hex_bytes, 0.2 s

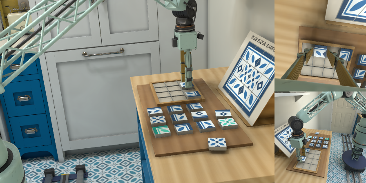R 188 609 1593, 0 100 0, 9 0 -100, 69. Camera 667, -3 38 93, 100 8 0

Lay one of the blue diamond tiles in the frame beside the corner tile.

7FF8347218008008009B1
